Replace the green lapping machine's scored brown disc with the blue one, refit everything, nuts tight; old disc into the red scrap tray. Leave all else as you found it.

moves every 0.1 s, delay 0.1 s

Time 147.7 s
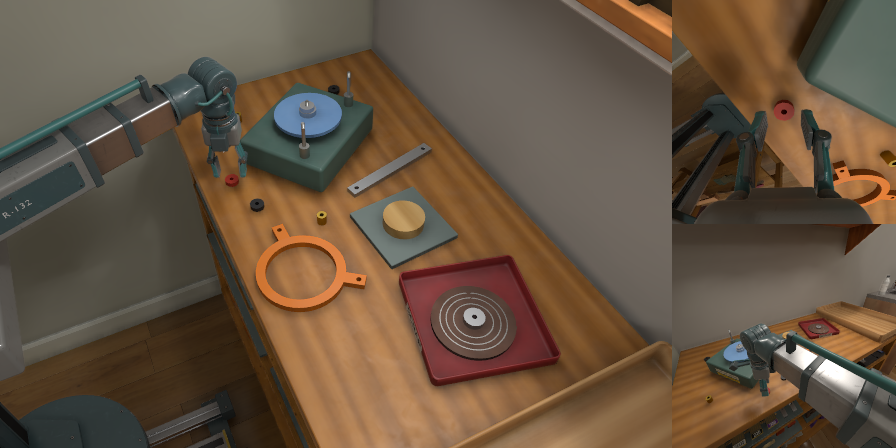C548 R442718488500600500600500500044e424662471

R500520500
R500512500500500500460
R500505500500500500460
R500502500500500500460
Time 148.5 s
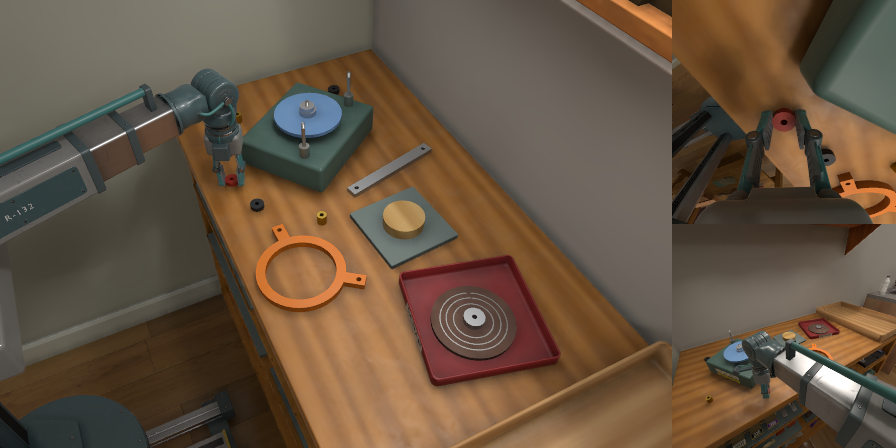C548 R442724488500600500600500500029e424668471

hold
R500495500
R500487500500499500500
R502470502500492500500
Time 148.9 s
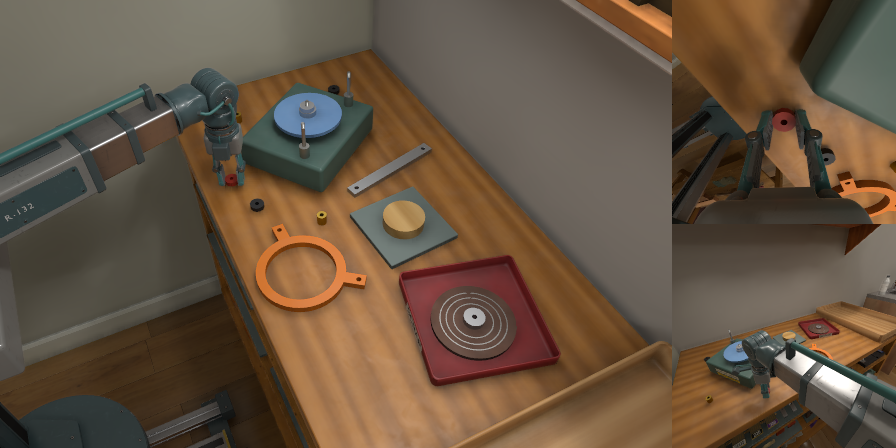C548 R442724488500600500600500500029e424667471

R505454504500482500500
R511441508500466500500
R518437513500452500500
R528439520500443500500
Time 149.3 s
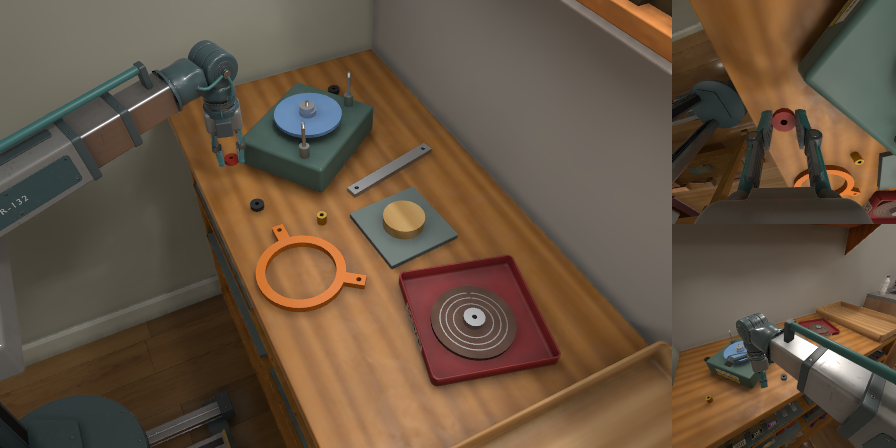C548 R444707490500600500596500526029e425656472

R536445526500439500500
R544454532499437500500
R550463537499436500500
R555473540500437500500
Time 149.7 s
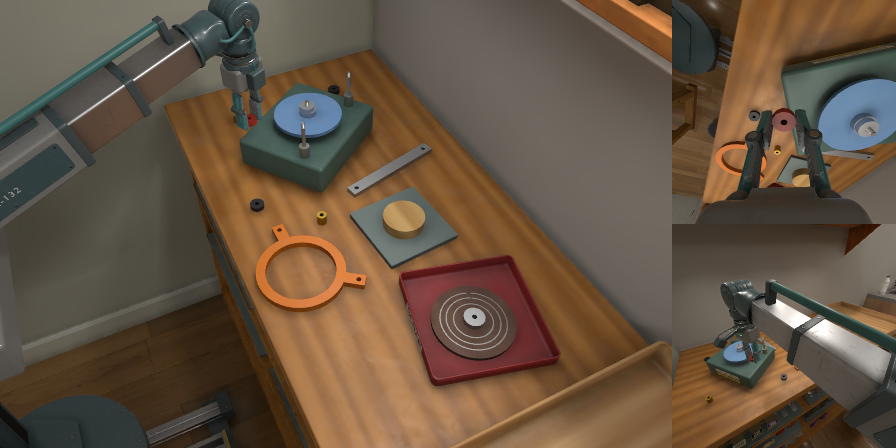C548 R457688499500600500553500585029e437638481

R557483541500438500500
R554495539501440500500
R548505535500446500500
R534513525500460500500
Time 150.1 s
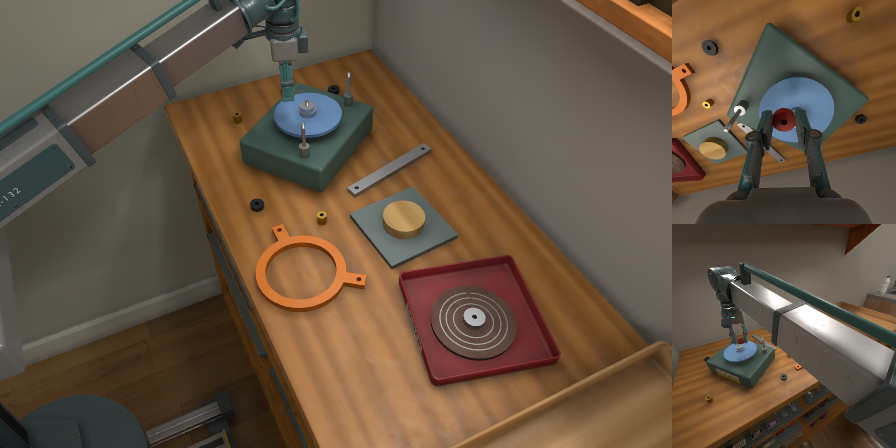C548 R477683513500600500481500598029e457631496

R520516515500475500500
R508514506
R502510501501496499500
hold
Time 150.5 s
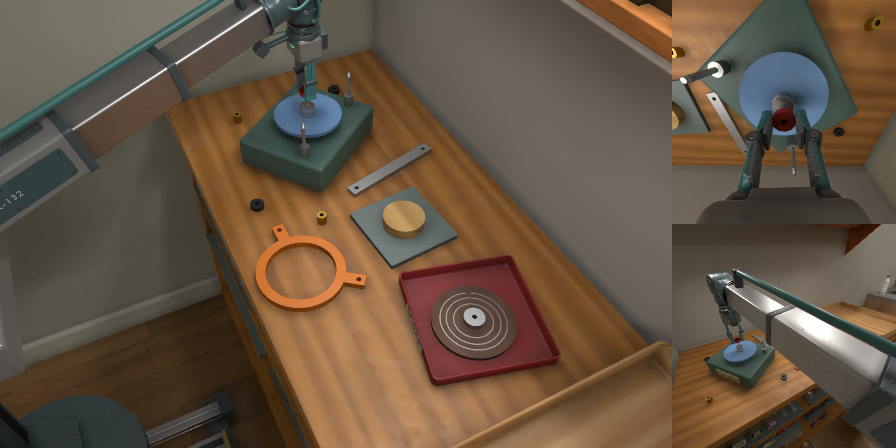C548 R484688518500600499453500588029e466635502

R500502500
hold
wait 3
R500501500
R500502500
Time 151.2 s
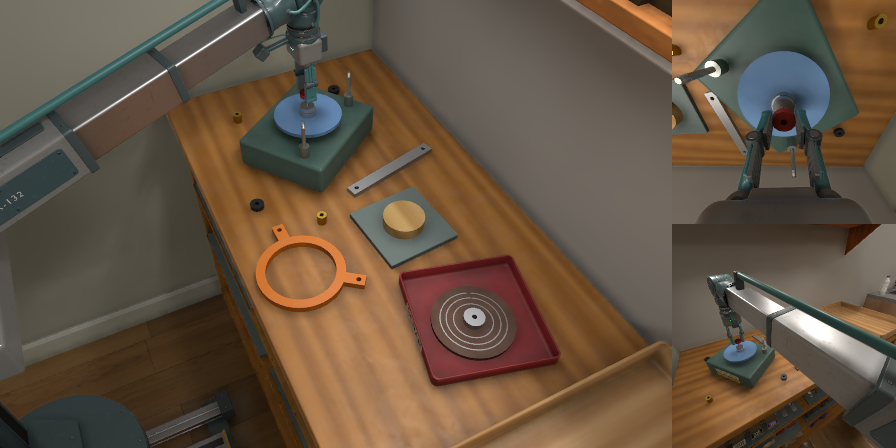C548 R484689518500600500453500588029e465636502

R500504500
R500505500
R500506500
R500506500
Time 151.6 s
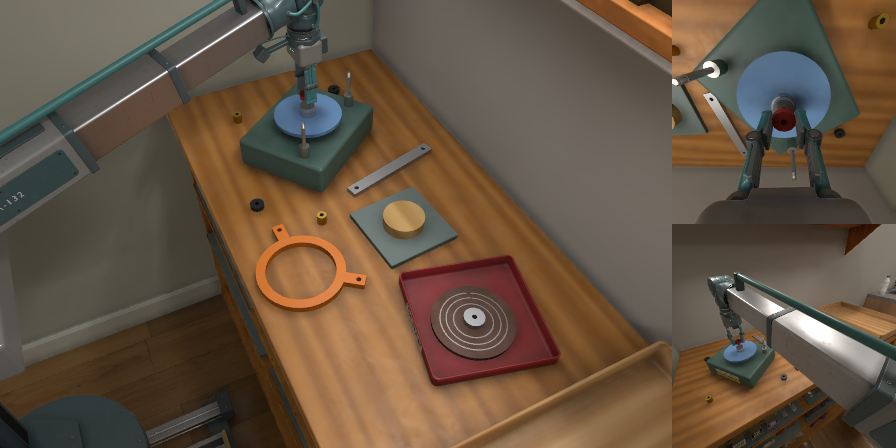C548 R484690518500600500453500588029e465637502

R500506500
R500506500
R500505500
hold
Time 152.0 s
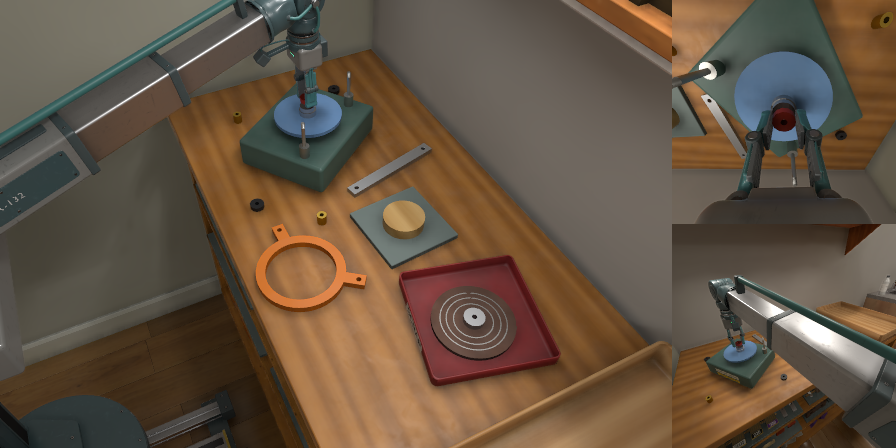C548 R484692518500600500453500588029e465639502

R500501500
hold
hold
R500501500500525500500
R500501500500550500500
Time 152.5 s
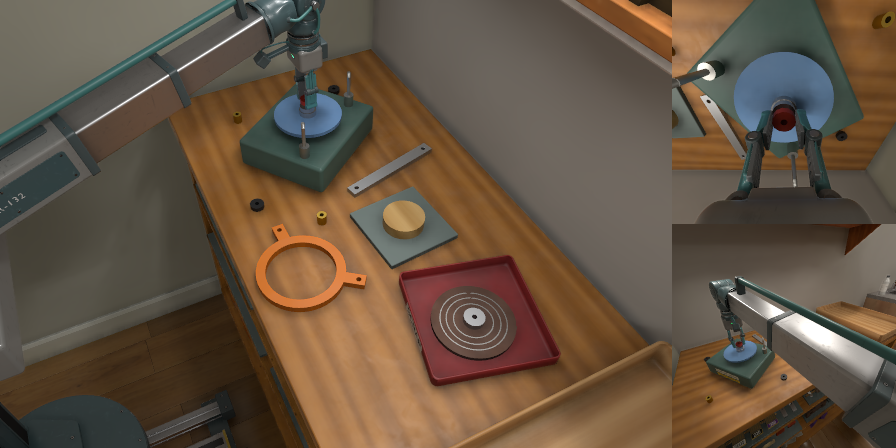C548 R484693518500600500453500588029e465640502

R500501500500568500500
R500501500500572500500
R500501500500573500500
R500501500500573500500
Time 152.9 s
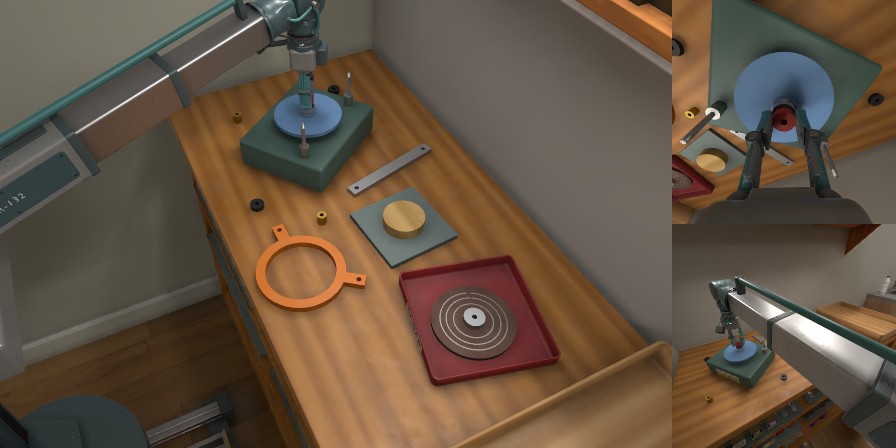C548 R484693518500600500520500598029e465640502

R500501500500573500500
R500501500500574500500
R500501500500574500500
R500501500500574500500
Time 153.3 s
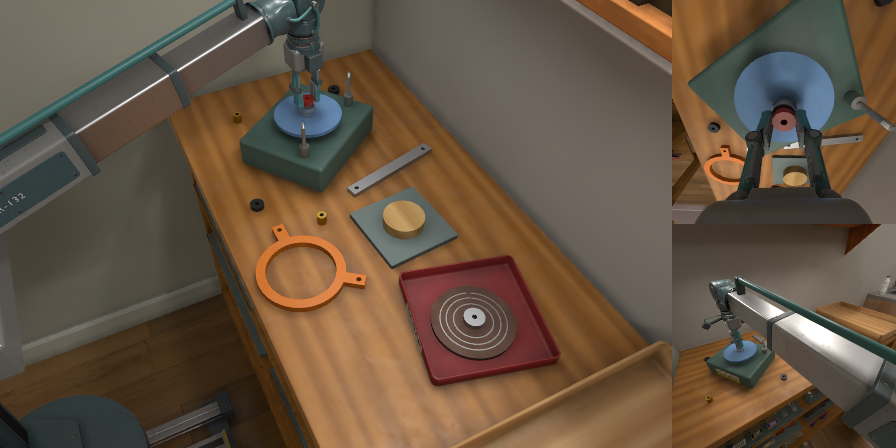C548 R484693518500600500589500546029e465640502

R500501500500573500500
R500501500500573500500
R500501500500573500500
R500501500500574500500
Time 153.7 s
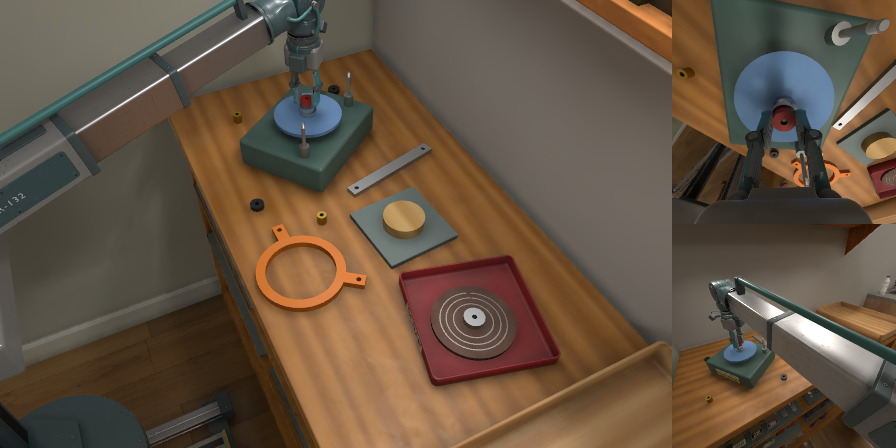C548 R484693518500600500586500449029e465640502

R500501500500574500500
R500501500500574500500
R500501500500573500500
R500501500500573500500
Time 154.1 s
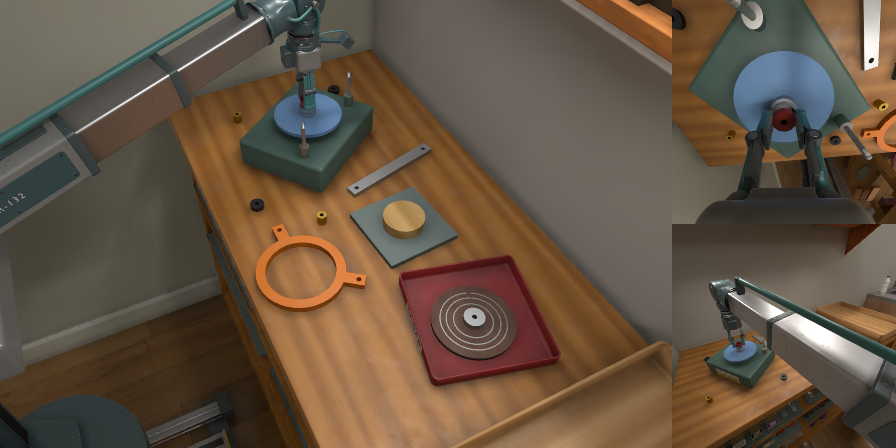C548 R484693518500600500524500403029e466640502

R500501500500573500500
R500501500500574500500
R500501500500574500500
R500501500500574500500
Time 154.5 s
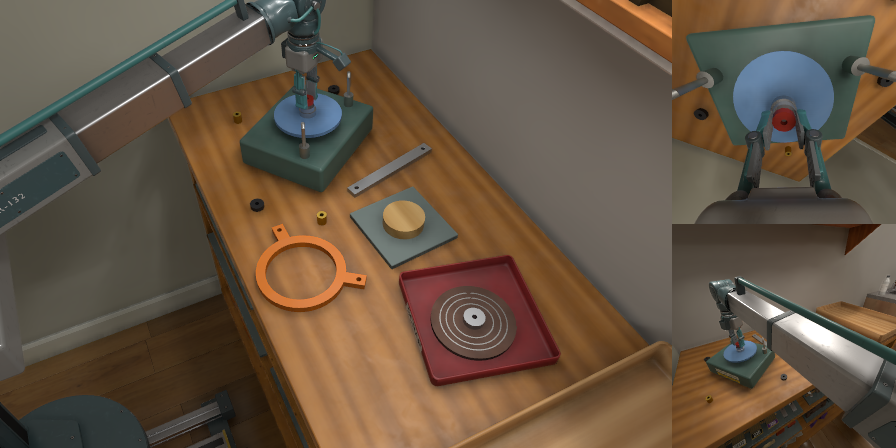C548 R484693518500600500439500420029e466640502

R500501500500573500500
R500501500500573500500
R500501500500573500500
R500501500500570500500
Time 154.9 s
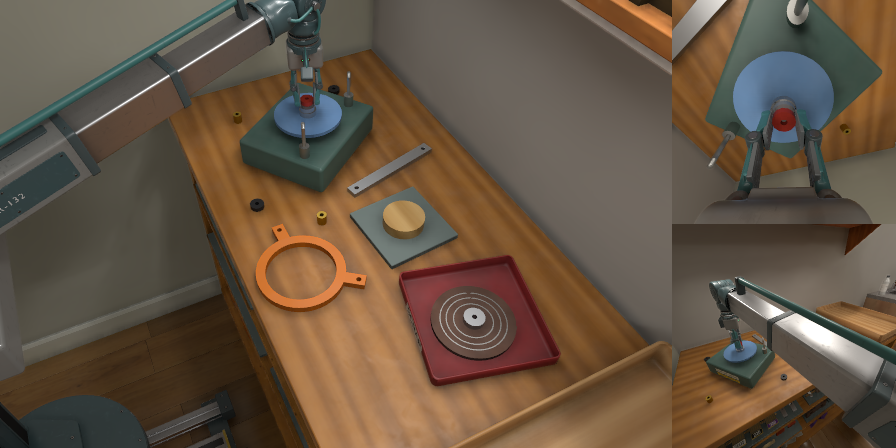C548 R484693518500600500400500498029e466640502

R500501500500551500500
R500501500499529500510
R500501500499509500500
R500501500500495500500
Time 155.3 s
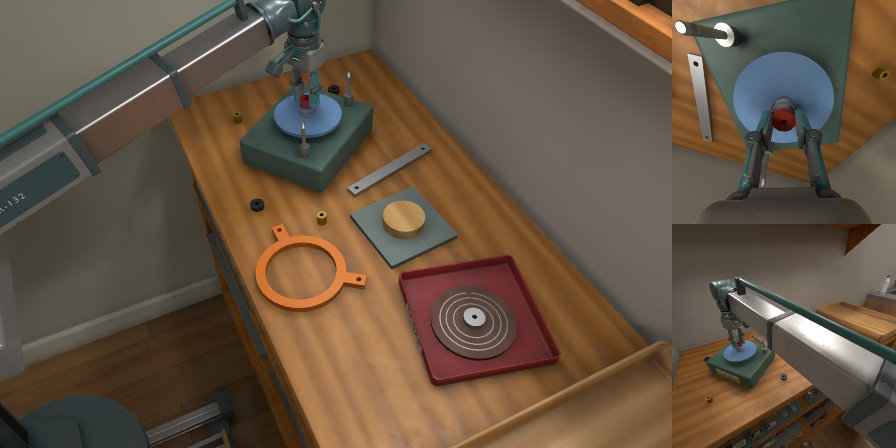C548 R484693518500600500420500560029e466640502

R500500500500472500500
R500500500500449500500
R500500500500434500500
R500500500500428500500
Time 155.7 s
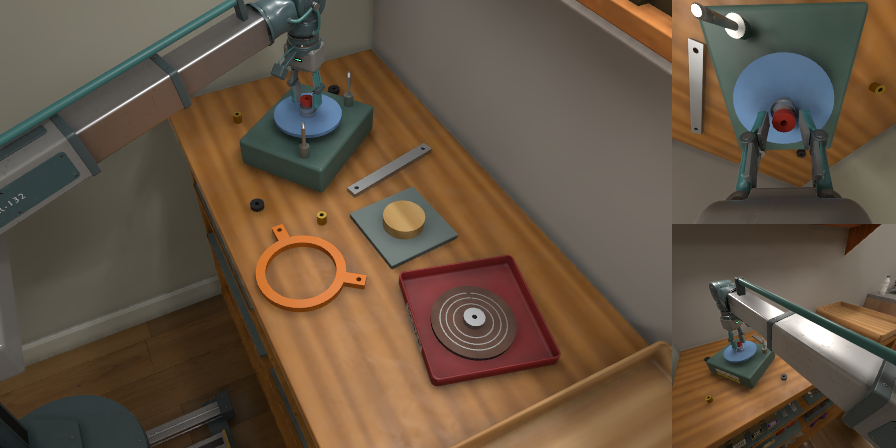C548 R484693518500600500407500537039e466640502

R500500500500427500500
R500500500500426500500
R500500500500427500500
R500500500500427500500
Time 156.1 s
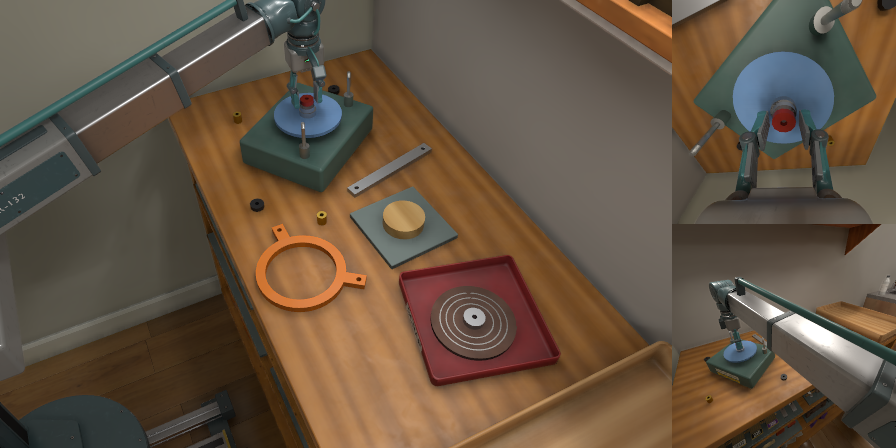C548 R484693518500600500419500442039e465640502

R500500500500427500500
R500500500500426500500
R500500500500426500500
R500500500500426500500
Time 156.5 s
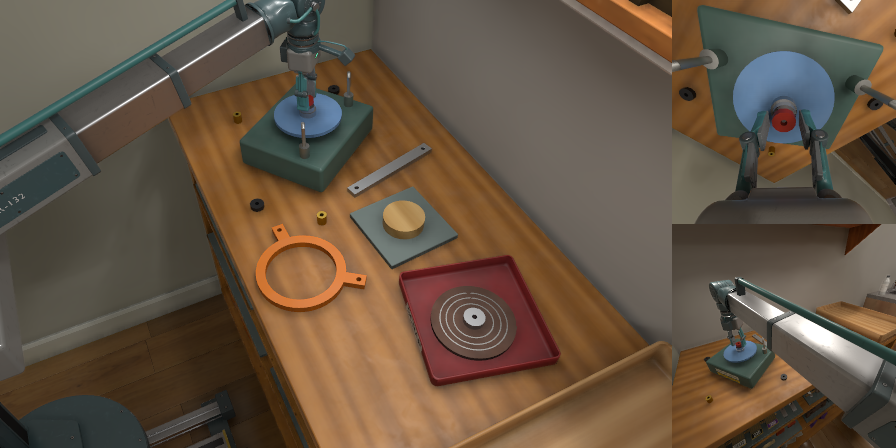C548 R484693518500600500483500401039e465640502

R500500500500427500500
R500500500500427500500
R500500500500427500500
R500500500500426500500
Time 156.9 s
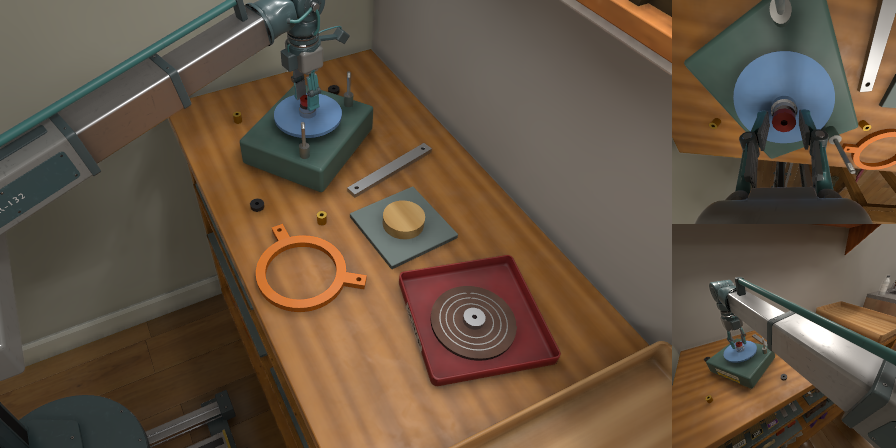C548 R484693518500600500575500433039e465640502

R500500500500426500500
R500500500500427500500
R500500500500427500500
R500500500500427500500
